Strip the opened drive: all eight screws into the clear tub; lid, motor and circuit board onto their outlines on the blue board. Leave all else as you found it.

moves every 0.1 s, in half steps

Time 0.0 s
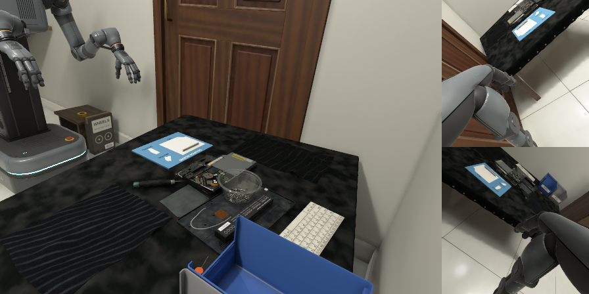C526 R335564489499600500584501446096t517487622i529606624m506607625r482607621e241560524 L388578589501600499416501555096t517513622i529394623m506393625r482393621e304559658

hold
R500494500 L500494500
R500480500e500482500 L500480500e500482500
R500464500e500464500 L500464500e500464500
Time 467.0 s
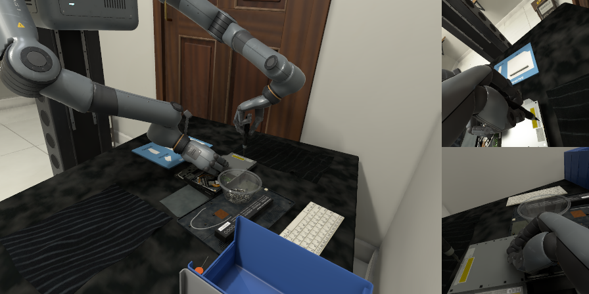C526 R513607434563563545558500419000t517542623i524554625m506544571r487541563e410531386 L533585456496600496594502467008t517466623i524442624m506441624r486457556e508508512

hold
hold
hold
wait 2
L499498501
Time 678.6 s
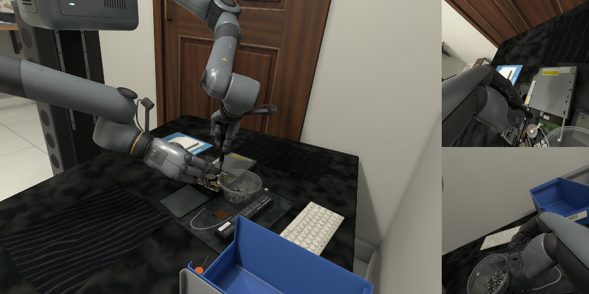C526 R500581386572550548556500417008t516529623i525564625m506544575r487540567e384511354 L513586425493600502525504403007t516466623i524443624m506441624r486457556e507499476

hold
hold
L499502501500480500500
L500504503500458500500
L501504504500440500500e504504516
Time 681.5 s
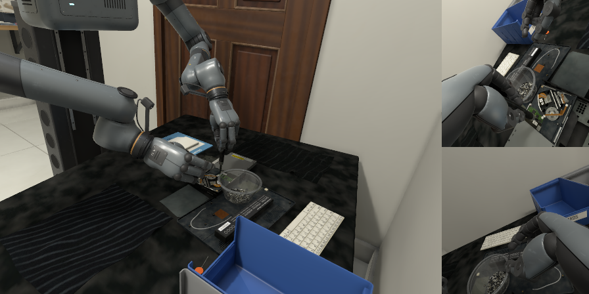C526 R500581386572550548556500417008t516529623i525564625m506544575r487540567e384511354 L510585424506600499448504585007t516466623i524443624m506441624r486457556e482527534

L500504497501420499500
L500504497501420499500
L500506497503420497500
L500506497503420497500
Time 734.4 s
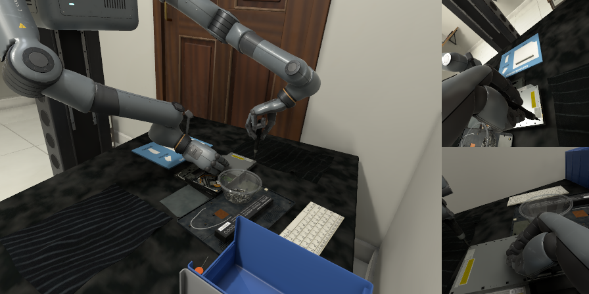C526 R514607435563563545558500419000t517538622i524550625m506544571r487540563e411531387 L542586450494600495598504479007t517466623i524443624m506441624r486457556e509507499

hold
hold
hold
L500498500
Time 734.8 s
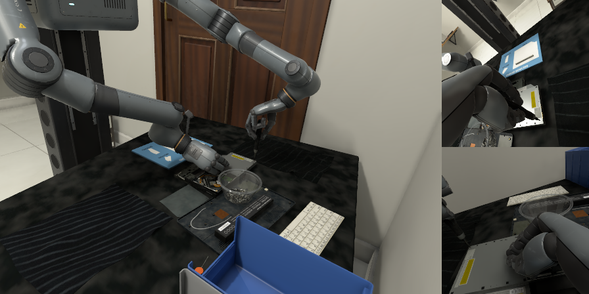C526 R514607435563563545558500419000t517538622i524550625m506544571r487540563e411531387 L542586450495600495598504479007t517466623i524443624m506441624r486457556e509507499

L500496500
L500498500
L500504500
hold
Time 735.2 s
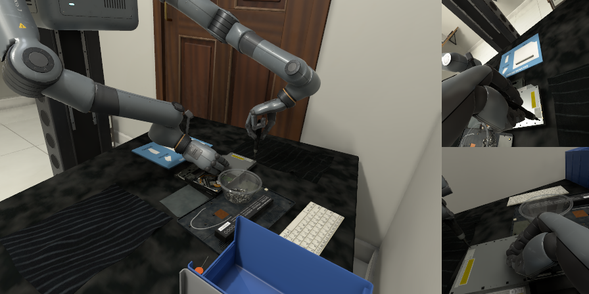C526 R514607435563563545558500419000t517538622i524550625m506544571r487540563e411531387 L542586450494600495598504479007t517466623i524443624m506441624r486457556e509507499

hold
hold
hold
hold
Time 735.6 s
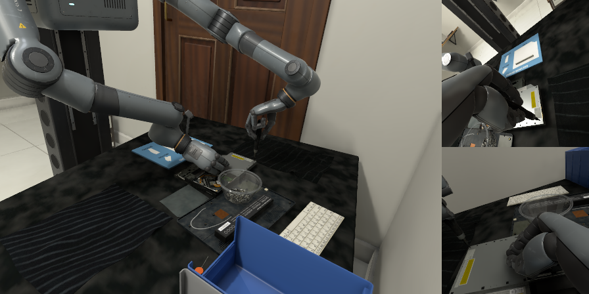C526 R514607435563563545558500419000t517538622i524550625m506544571r487540563e411531387 L542586450495600495598504479007t517466623i524443624m506441624r486457556e508507499

hold
hold
hold
hold
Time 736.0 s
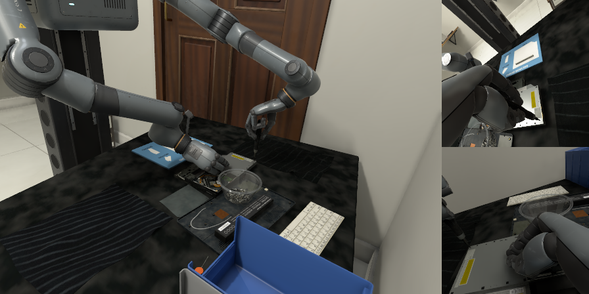C526 R514607435563563545558500419000t517538622i524550625m506544571r487540563e411531387 L542586450495600495598504479007t517466623i524443624m506441624r486457556e508507499

L500502500500480500500
L499502501500458500500e499500541
L499502504499430499500
L496502504499404499500
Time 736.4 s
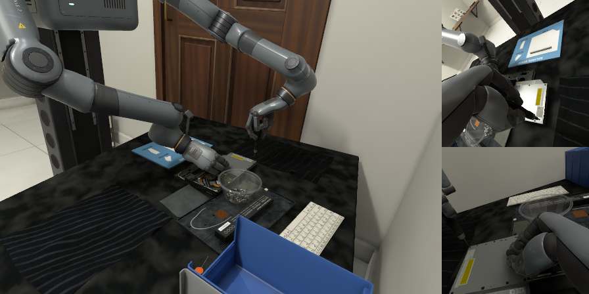C526 R514607435563563545558500419000t517538622i524550625m506544571r487540563e411531387 L542586450498600493598503518007t517466623i524443624m506441624r486457556e508508507

R500504500 L494502503500392500500
L494502500500390500500
L494502494500390500500e457500609
L494502494500394500500
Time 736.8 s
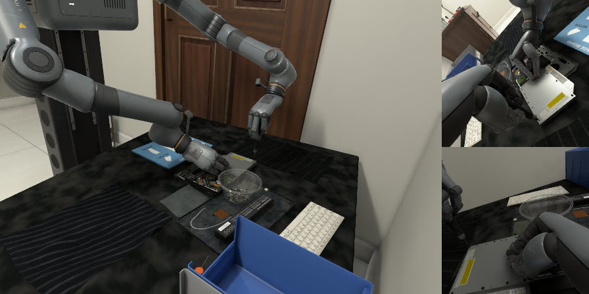C526 R514607435563563545558500419000t517538622i524550625m506544571r487540563e411531387 L540586449504600494554503584007t517466623i524443624m506441624r486457556e501510531

L496502493499402499500
L497502494499410499500
L499502496499416499500e458512546
L503500497499416499500t504465483
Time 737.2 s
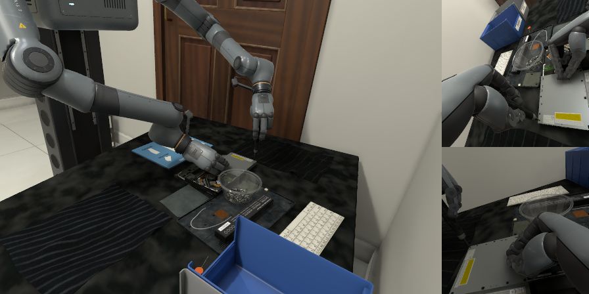C526 R514607435563563545558500419000t517538622i524550625m506544571r487540563e411531387 L540586448507600498490503599007t517466623i524443624m506441624r486457556e492510545

L501502499499416499500e422574508
L501502499500412497500
L501502499500404497500
L501502496500398497500
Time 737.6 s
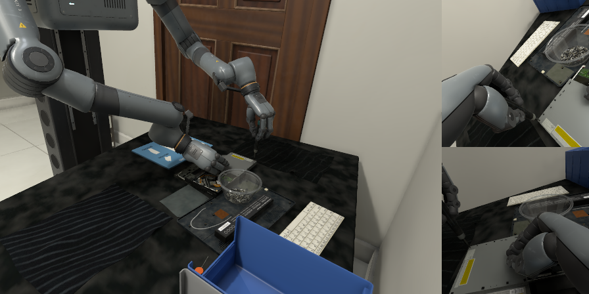C526 R515607435563563545558500419000t517538622i524550625m506544571r487540563e411531387 L541585448507600502430504571007t516466623i524443624m506441624r486457556e475528542

L500502494503392497500
L500502494503390497500
L501502496503390497500
L501502496503392497500e486526380
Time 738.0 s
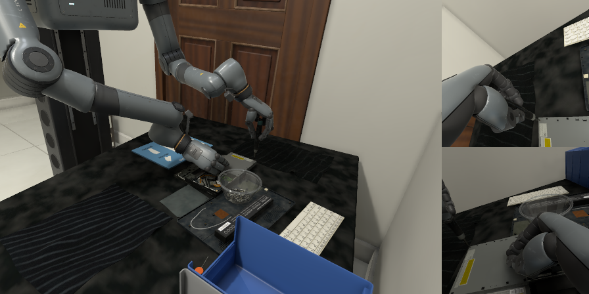C526 R514607435563563545558500419000t517538622i524550625m506544571r487540563e411531387 L541585447504600506400504497007t516466623i524443624m506441624r486457556e460542519

L501502496503390500500e525504395
Ri500502500 L504502499503390500500e549488405
L504498501503402500500
L503492500503426500500
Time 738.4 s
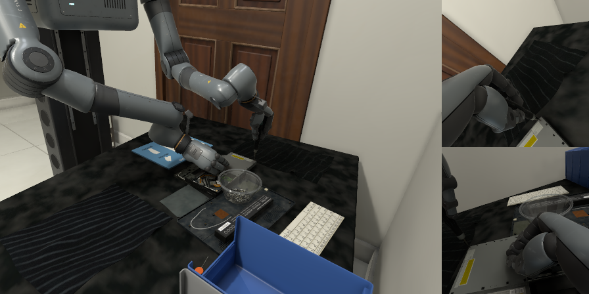C526 R514607435563563545558500419000t517538622i524550625m506544571r487540563e411531387 L542584447498600507429504430007t516466623i524443624m506441624r486457556e467541498

L501490499503476500500
L501492501501544501500e499506550
L500498506501592504500e487512599
L497500503501608504500
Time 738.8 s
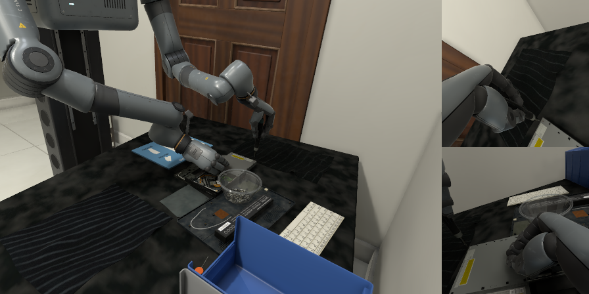C526 R514607435563563545558500419000t517538622i524550625m506544571r487540563e411531387 L542583448500600509408503461007t516466623i524443624m506441624r486457556e466542504

L499500499499614504500
R500506500 L499500496499614504500
R499506499 L497498497497614503500e525462614
L497498500496612504500
